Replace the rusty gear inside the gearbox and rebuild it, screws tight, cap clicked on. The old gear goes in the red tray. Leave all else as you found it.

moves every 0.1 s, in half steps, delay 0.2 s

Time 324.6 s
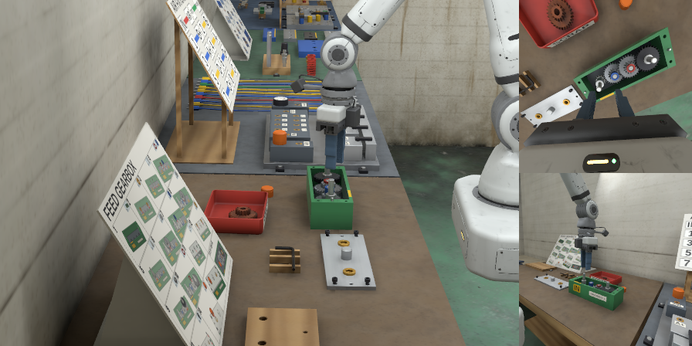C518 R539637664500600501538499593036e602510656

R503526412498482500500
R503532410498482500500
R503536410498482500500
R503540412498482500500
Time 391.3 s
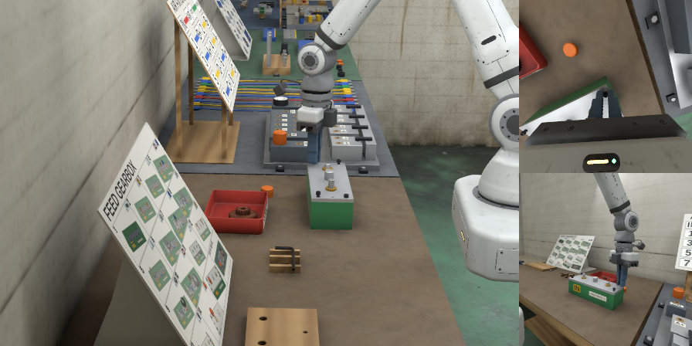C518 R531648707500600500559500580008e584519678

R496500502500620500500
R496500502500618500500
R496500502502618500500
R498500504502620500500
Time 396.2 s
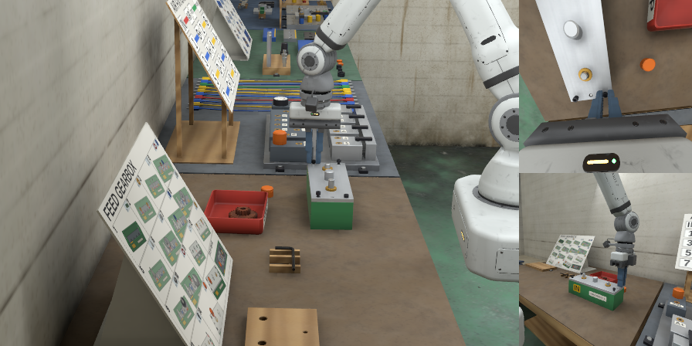C518 R531648708500600500404500530009e584520678

R496500498500620502500
R496500498500620502500
R494500500500620502500
R494500500500620502500
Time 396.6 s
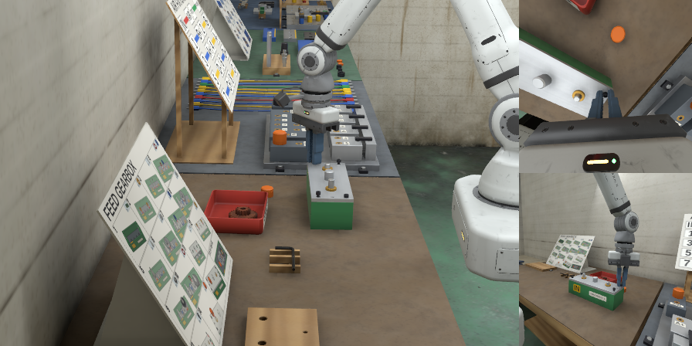C518 R532648708500600501464500593009e584520678

R494500500500620502500
R494500502500618502500
R494500502500618502500
R496500502500620502500
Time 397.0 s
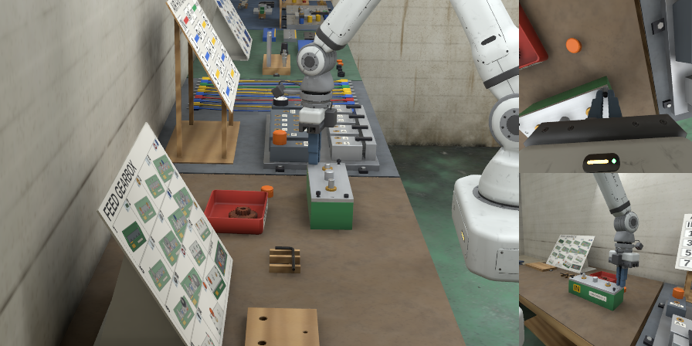C518 R531649707501600500550499587009e584520678

R496500502500620502500
R496500504502620502500
R496500504502620502500
R498500504502620500500
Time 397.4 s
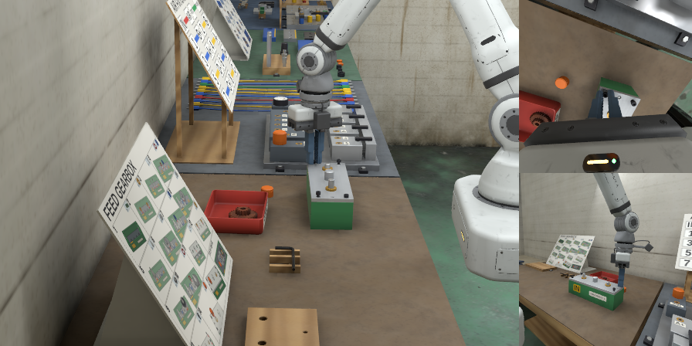C518 R531649707501600500599499515009e584520678

R498500504500620500500
R498500502500620502500
R500500502502620502500
R500500502502620500500
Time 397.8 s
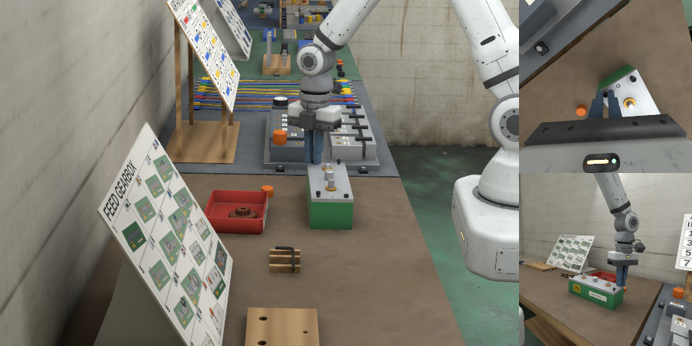C518 R531649707500600499574499432009e584520678

R500500502500618500500
R500500502500610500500
R500500500500570500500
hold
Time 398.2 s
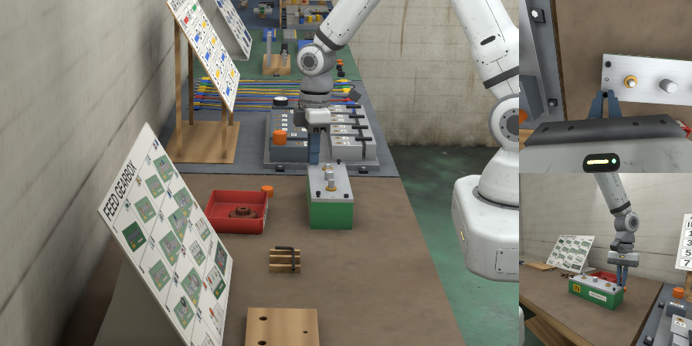C518 R531649708500600500494500400009e584520678

R500500500500504500500
hold
hold
R500500500500450500510
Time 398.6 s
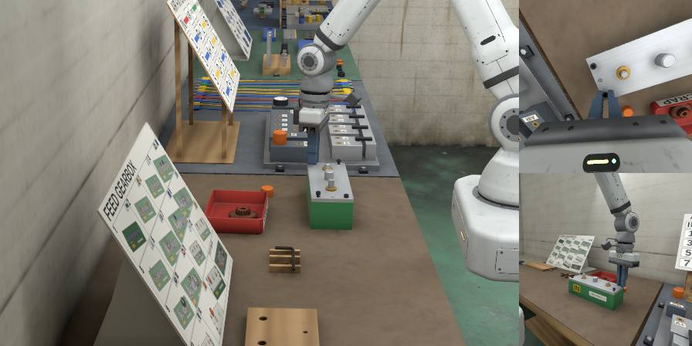C518 R531649708500600500473500404009e584520678

R500500500500400500507
R500500500500382500500
R500498500500382500500
R500498500500382500500
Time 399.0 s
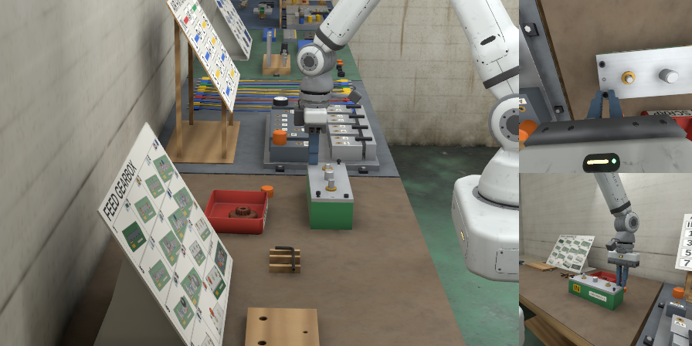C518 R531649708500600500520500402016e584520678

R500500500500380500500
R500500500500380500500
R500500500500382500500
R500500500500382500500
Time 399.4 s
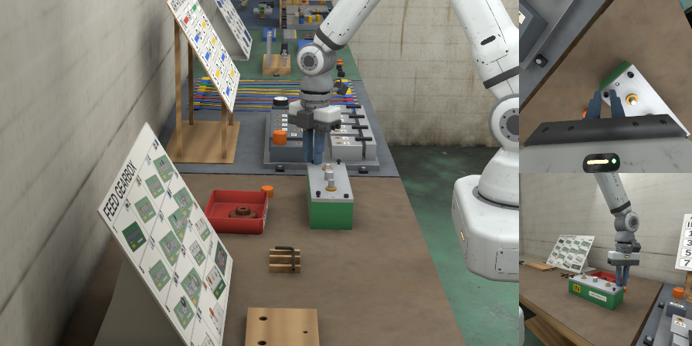C518 R531649708500600500589500455016e584520678

R502500500500382500500
R500500500500382500500
R500500500500382500500
R500500500500380500500
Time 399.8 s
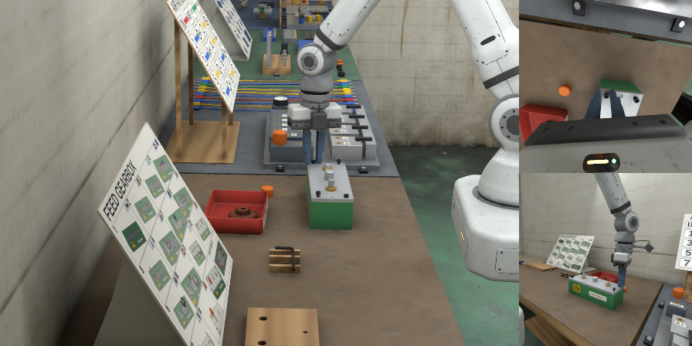C518 R531649708500600500591500541016e584520678

R500500500500380500500
R500498500502382500500
R500498500502382500500
R500500500500382500500
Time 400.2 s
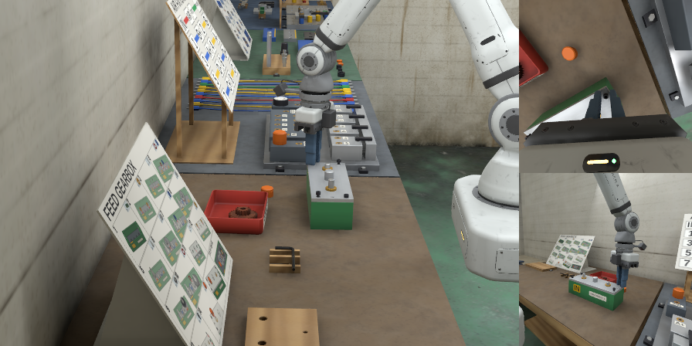C518 R531649708500600500524500597016e584520678

R500500500500382500500
R500500500500380500500
R502500500500380500500
R502500500500382500500
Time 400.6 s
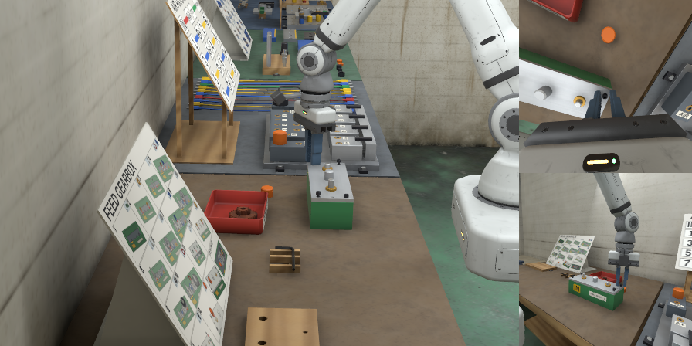C518 R531649708500600500440500580016e584520678

R500500500502382500500
R500500500502382500500
R500498500500382500500
R500498500500382500500
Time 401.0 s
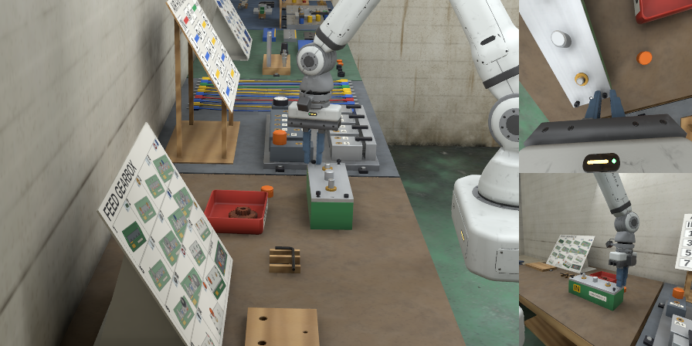C518 R531649708500600500400500502016e584520678

R500500500500398500484
R500500500500480500500
R500500500500570500500
R500500500500612500500
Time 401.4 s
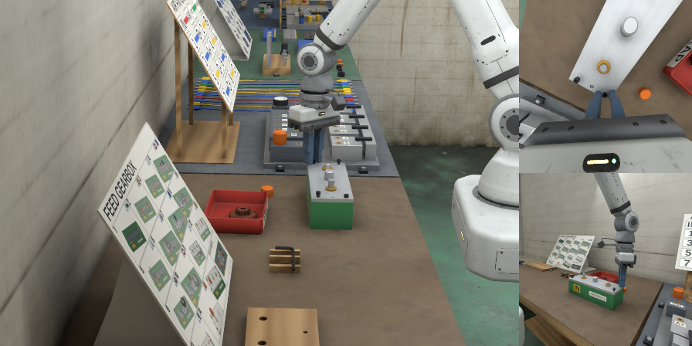C518 R531649708500600500425500434013e584520678

R498500498500618500500
R498500498500620500500
R498500498500620500500
R498500498500620502500
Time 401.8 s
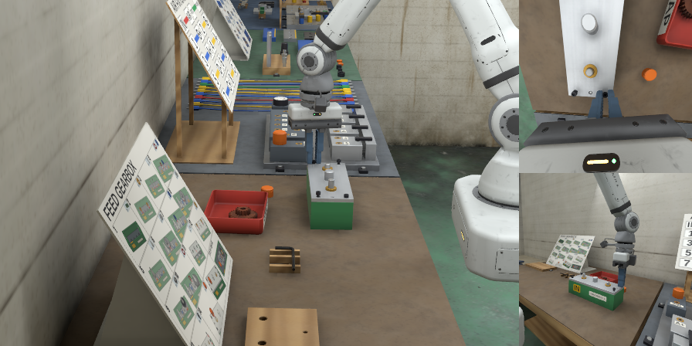C518 R531649708500600500400500507009e584520678

R496500498500620502500
R496500498500620502500
R496500500500620502500
R496500500500620502500
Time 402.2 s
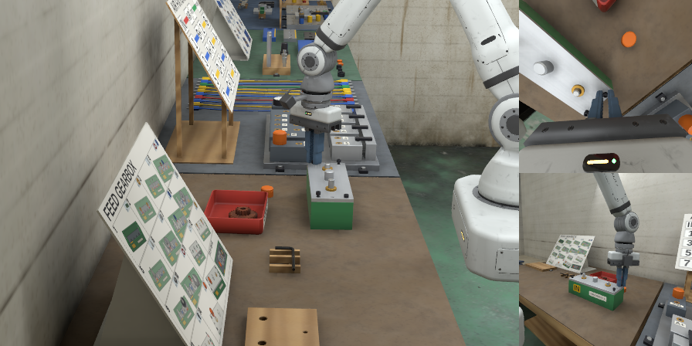C518 R531649708500600500444500583009e584520678

R496500500500620502500
R496500500500620502500
R496500502500620502500
R496500502500620502500
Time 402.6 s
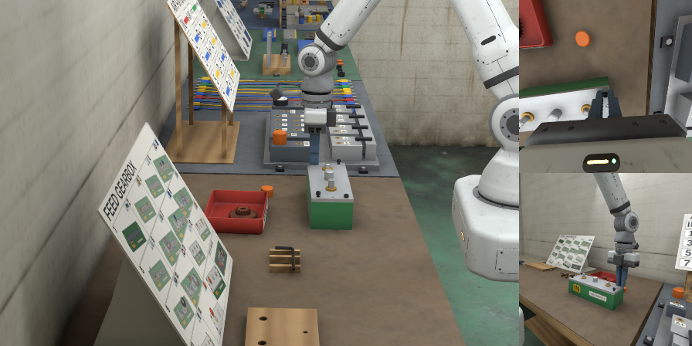C518 R531649708500600500529500596009e584520678

R496500502500620502500
R496500502500620502500
R496500502500620500500
R498500502500620500500
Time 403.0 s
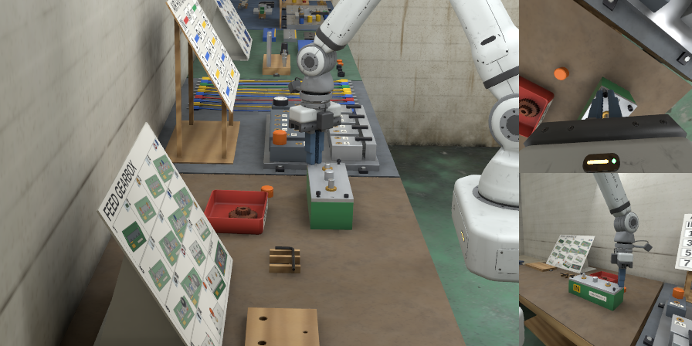C518 R531649707500600500593500537009e584520678

R498500502502620502500
R498500502502620502500
R498500502500620500500
R498500502500618500500
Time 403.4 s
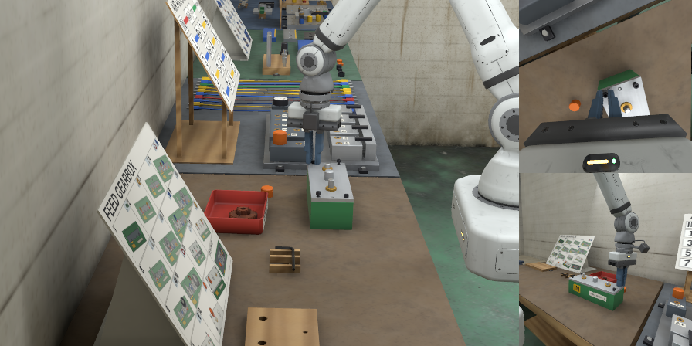C518 R531649707500600500587500450009e584520678

R500500502500618500500
R500500502500618500500
R500500502500610500500
R500500500502570500500
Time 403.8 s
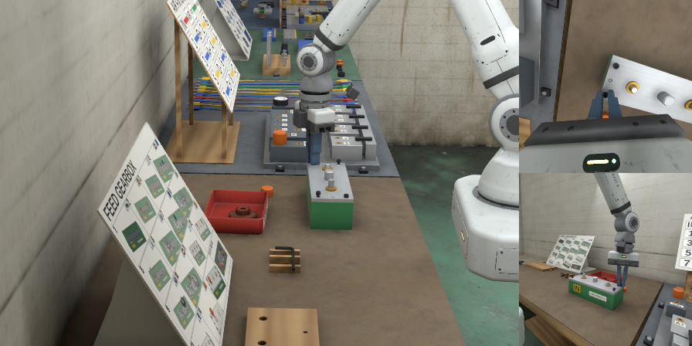C518 R531649708500600500515499401009e584520678

hold
R500500500500504500500
hold
hold
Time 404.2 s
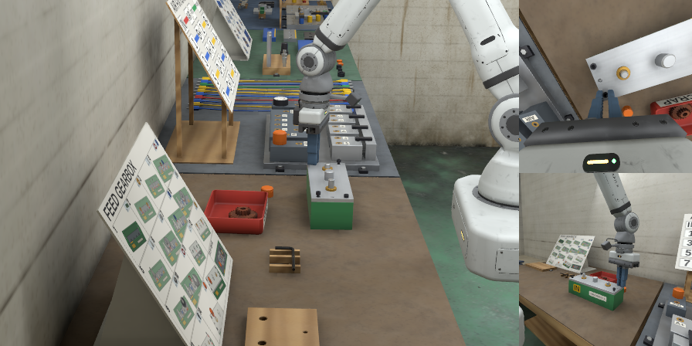C518 R531649708500600500473500404009e584520678

R500500500500450500510
R500500500500400500507
R500500500500382500500
R500500500500382500500
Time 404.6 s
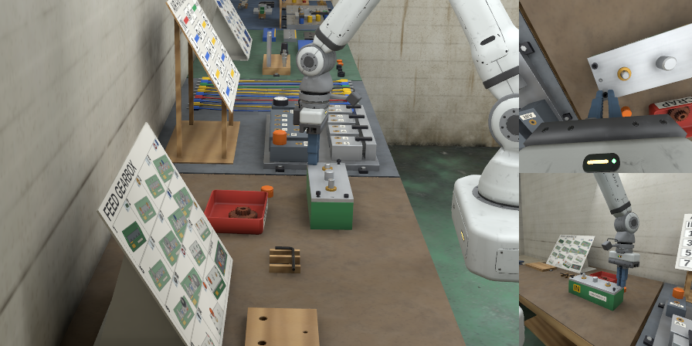C518 R531649708500600500498500400009e584520678

R500500500500380500500
R500500500500380500500
R500500500500382500500
R500498500500382500500
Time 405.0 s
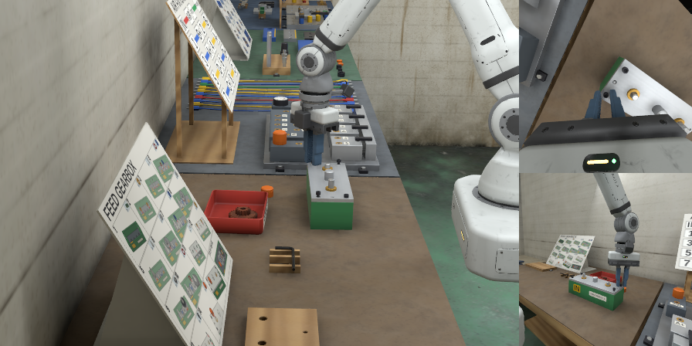C518 R531649708500600500577500436016e584520678

R500498500500382500500
R500500500500382500500
R500500500500382498500
R502500500500380498500
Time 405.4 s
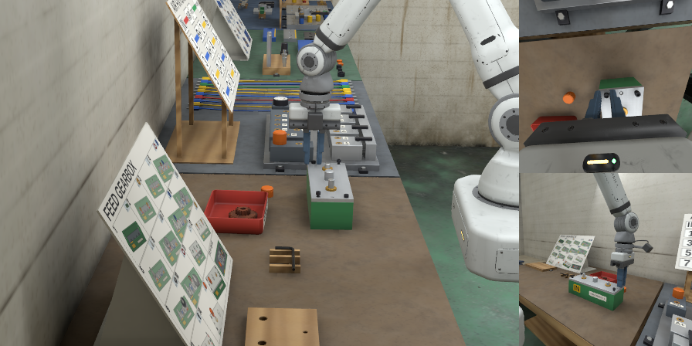C518 R531649708500600500598500520016e584520678

R500500500500380500500
R500500500500382500500
R500500500500382500500
R500500500500382500500
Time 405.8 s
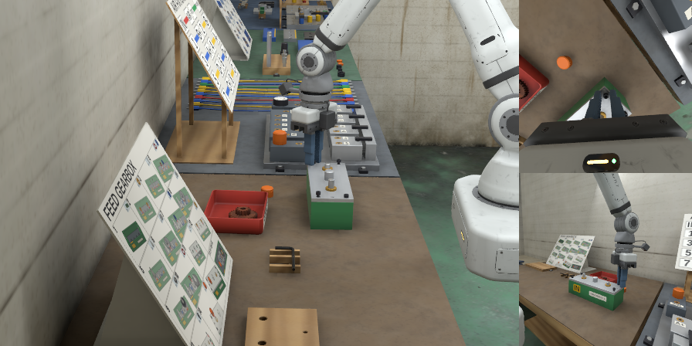C518 R531649708500600500545500589016e584520678

R500500500500382500500
R500500500500380500500
R500498500500380500500
R500498500500382500500
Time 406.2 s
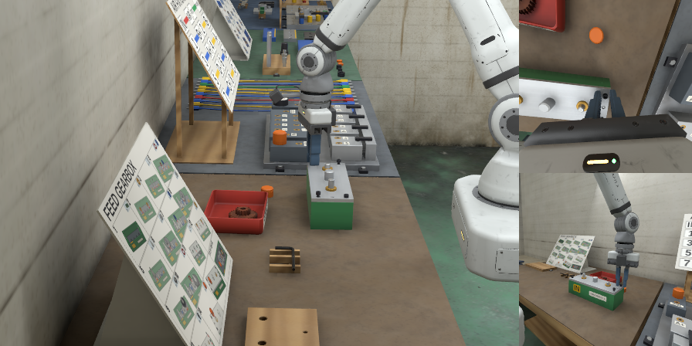C518 R531649708500600500459500591016e584520678

R500500500500382500500
R502500500500382500500
R500500500500382500500
R500500500500382500500
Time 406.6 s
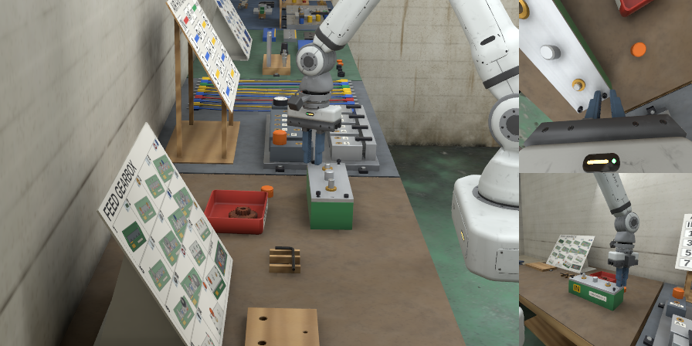C518 R531649708500600500403500525016e584520678

R500500500500380500500
R500498500500396502484
R500498500500480502500
R502500500500570500500
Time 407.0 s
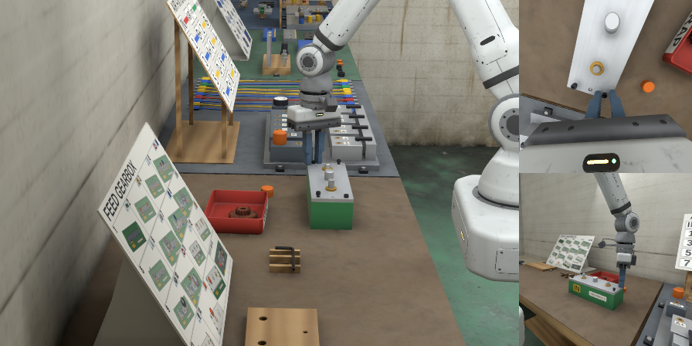C518 R531649708500600500420500440016e584520678

R498500498500612500500
R498500498500620500500
R498500498500622500500
R498500498500622500500
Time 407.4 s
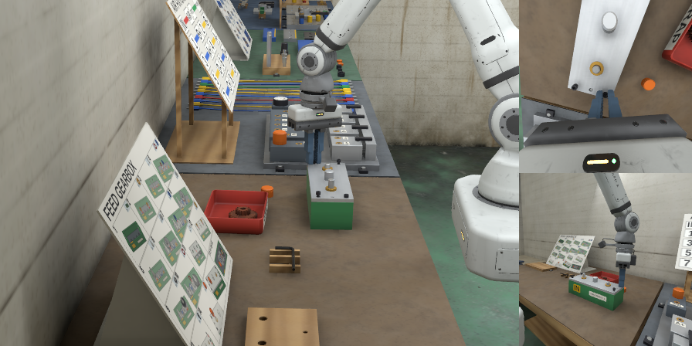C518 R531649708500600500401500484009e584520678

R498500498500620500500
R496500498500620500500
R496500498500620502500
R496500500500620502500
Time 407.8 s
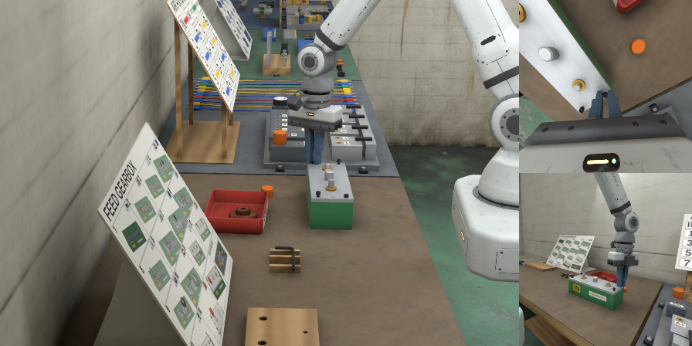C518 R531649708500600500426500568009e584520678

R496500500500620502500
R496500500500620502500
R496500500500620502500
R496500500500622502500
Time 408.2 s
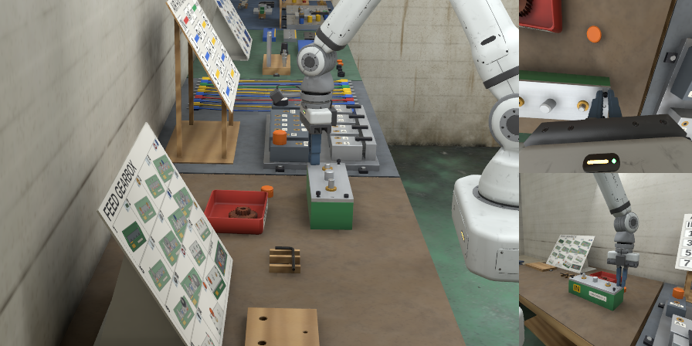C518 R531649708500600500507500600009e584520678

R496500502500622502500
R496500502500620502500
R496500502500620500500
R496500502500620500500
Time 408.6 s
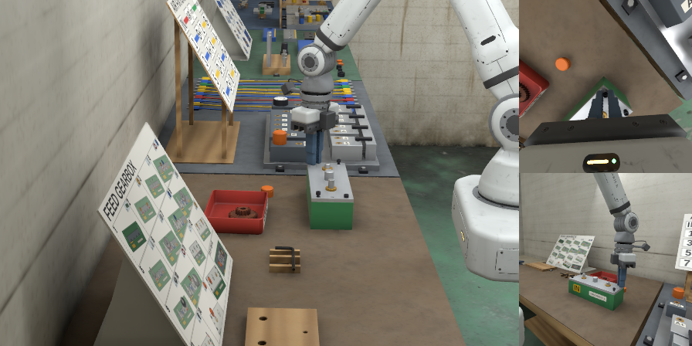C518 R531649707500600500582500557009e584520678

R498500502502620502500
R498500502502620502500
R498500502500620500500
R498500502500620500500
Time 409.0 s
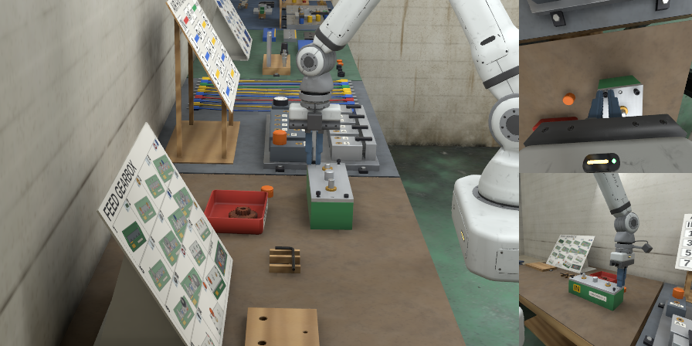C518 R531649707500600500596500471009e584520678

R498500502500620502500
R498500502502620502500
R500500502500620500500
R500500500500612500500
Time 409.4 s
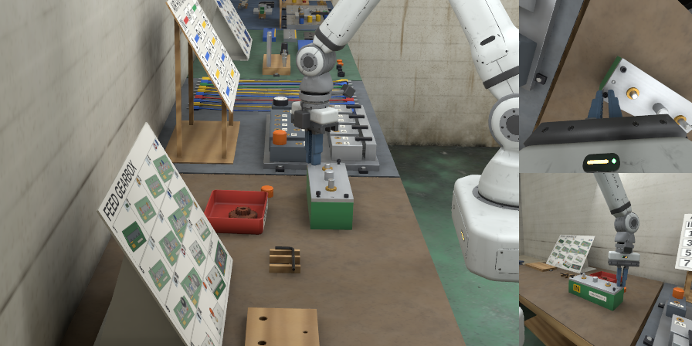C518 R531649707500600500537500407009e584520678

R500500500500570500500
hold
R500500500500504500500
R500500500500502500500
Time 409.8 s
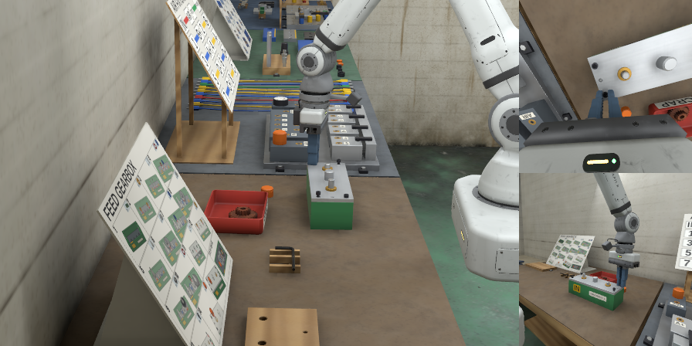C518 R531649708500600500474500403009e584520678

hold
R500500500500500500512
hold
hold
hold
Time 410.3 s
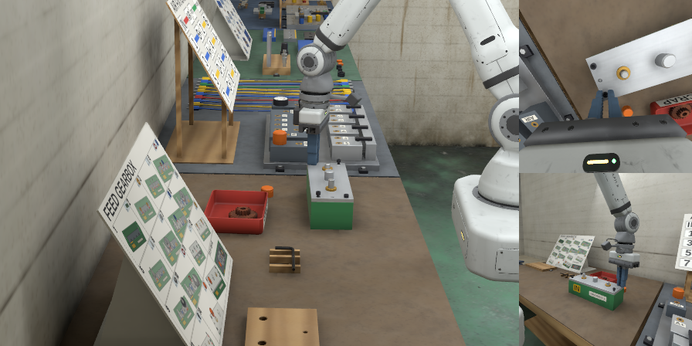C518 R531649708500600500474500404009e584520678

hold
hold
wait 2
R500488500
R500478500
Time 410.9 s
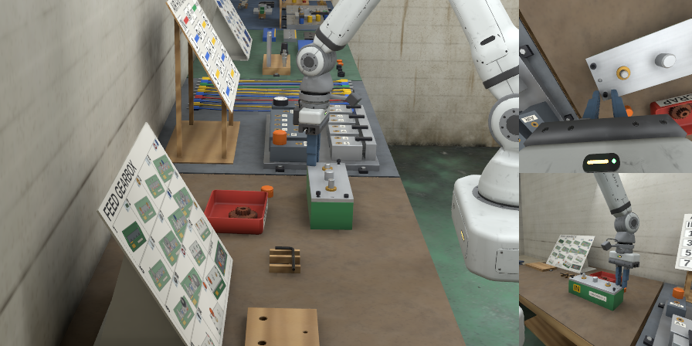C518 R531649708500600500474500404021e584520678

R502476500500492500500
R502480500500478500500
R502486500500448500500
R506490500500418500500
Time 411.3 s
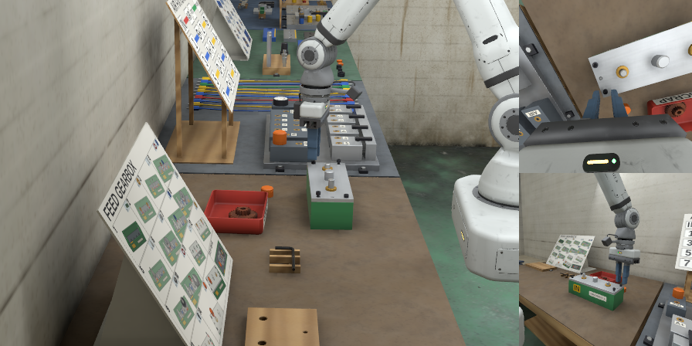C518 R531644708500600500481500402021e587518677

R508492500500398500500
R510494500500388500500
R510496500500384500500
R510498500500382500500
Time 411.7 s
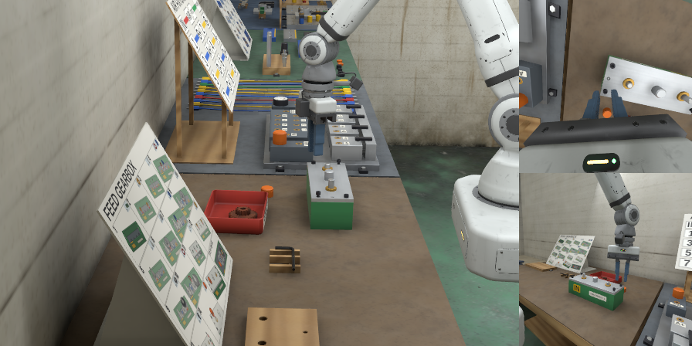C518 R533643708500600500551500414021e589517676

R512500498500382500500
R512500498500382500500
R510500500500384500500
R510500500500384500500
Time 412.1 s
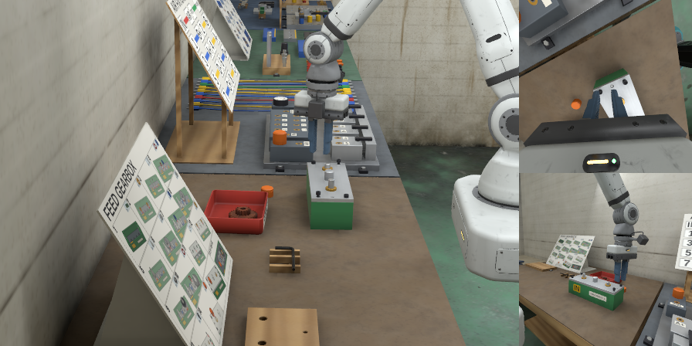C518 R535643707500600500599500485021e590516676

R510500500500382500500
R510500500500382500500
R510502500502382500500
R510502500502382500500
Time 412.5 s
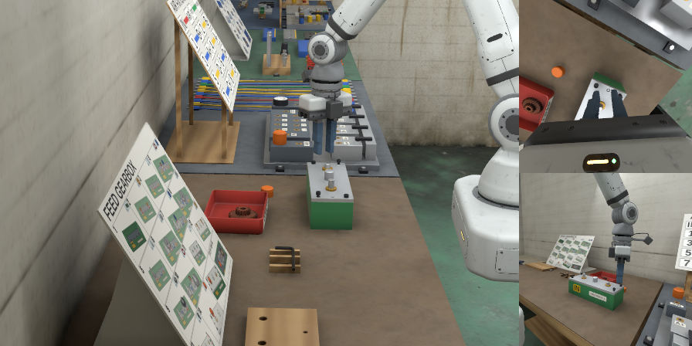C518 R537643707500600500574500567021e591516676

R510500500500384500500
R512500500500384498500
R512502500500382498500
R510502498500382500500
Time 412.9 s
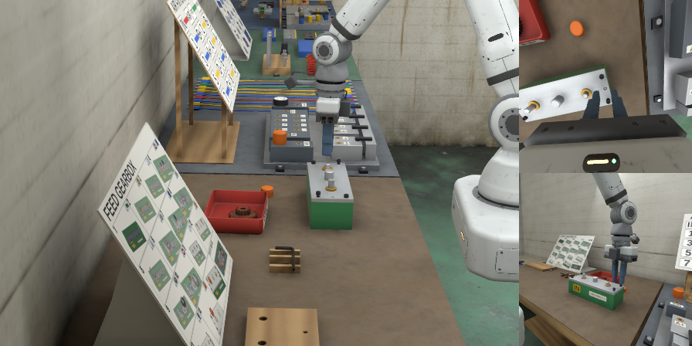C518 R539643708500600500495500600021e593515675

R510502500500384500500
R510502500500384500500
R510502500500382500500
R510500498500382500500
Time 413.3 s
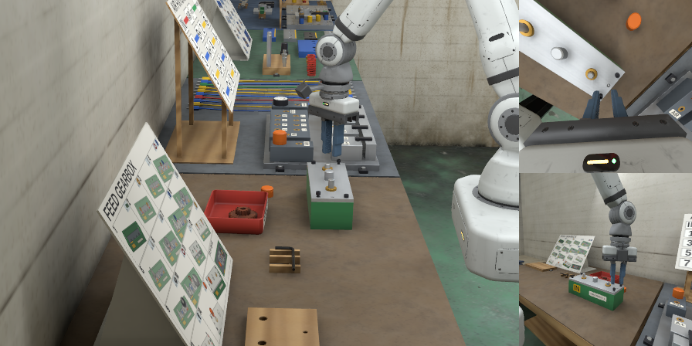C518 R542644707500600500420500560021e593515675

R510500498500382500500
R510502500500384500500
R508502502500392500500
R508500500500406500500
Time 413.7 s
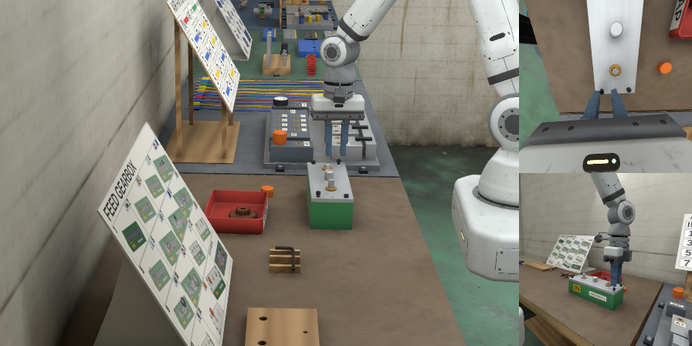C518 R544644707500600500403500475021e594514675

R506500500500436500500
R502500500500464500500
R500502500
R500500500500496500500
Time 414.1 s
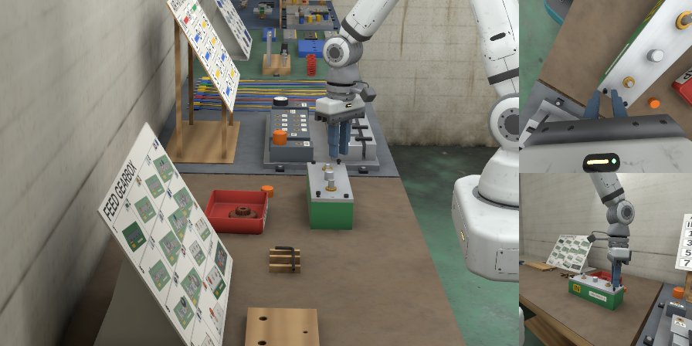C518 R545644707500600500427500431021e595514675

hold
hold
hold
R500504500
R500506500
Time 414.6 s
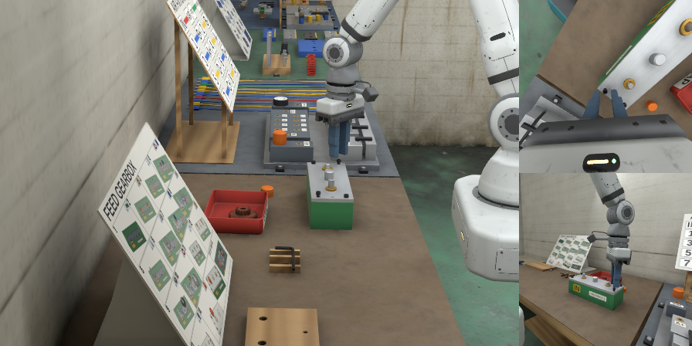C518 R545644707500600500429500430021e595514675

R500512500
R502516500
R502514500
R500508500
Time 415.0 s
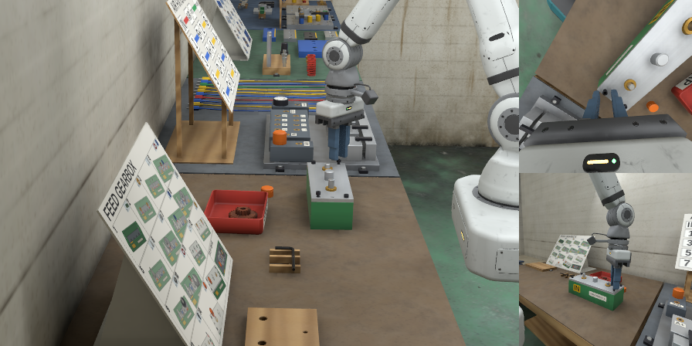C518 R545647707500600500429500430021e593515676

hold
hold
R500500500500500500479
hold
hold
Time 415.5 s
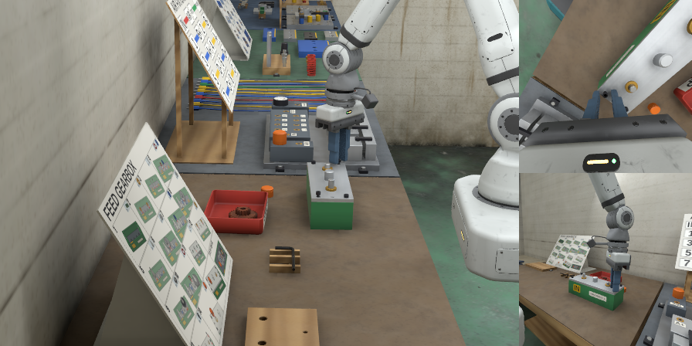C518 R545648707500600500429500430021e593516677

hold
hold
hold
hold
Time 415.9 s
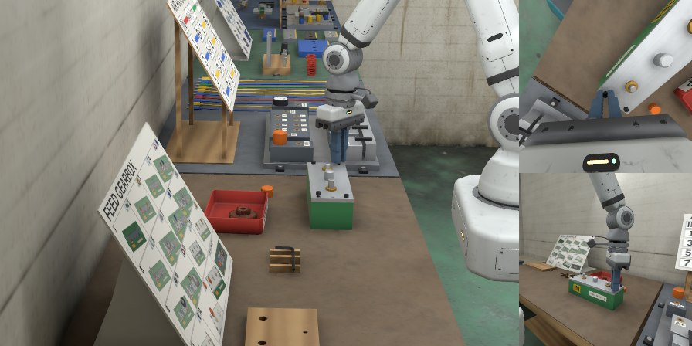C518 R545648707500600500429500430008e592516677

hold
R500502500500550502500
R500502500500600502500
R500502500500618500500
R498502500500620500500
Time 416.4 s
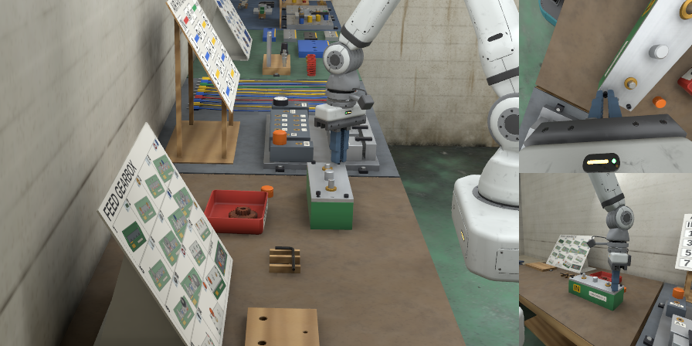C518 R545648707500600500408500460008e593515677

R498502498500620500500
R498502498500620500500
R498502500500620500500
R498502500500618500500
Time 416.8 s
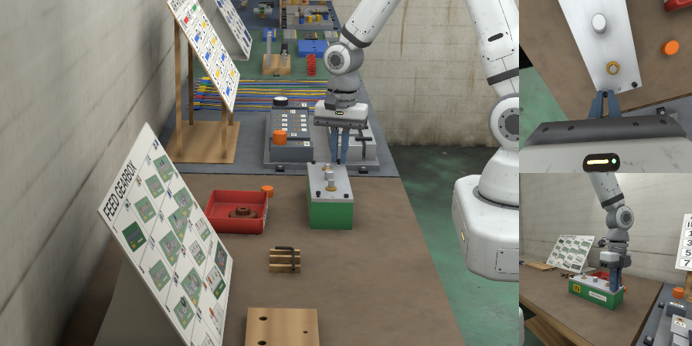C518 R545648707500600500412500547008e593515676

R496502500500618502500
R496502500500620502500
R496502500500620502500
R496502500500620502500
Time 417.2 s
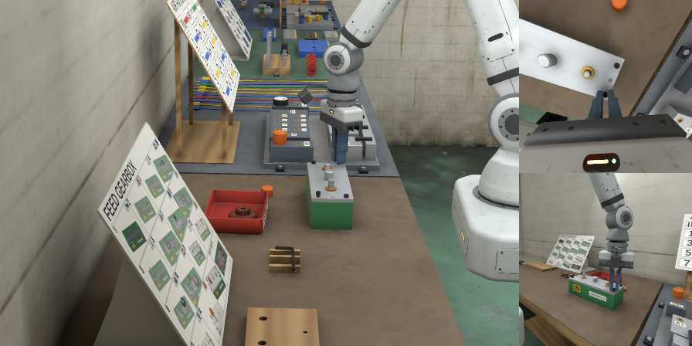C518 R545648707500600500481500598008e593515676

R496502500500620502500
R496502502500620500500
R496502502500620500500
R496502502500620502500
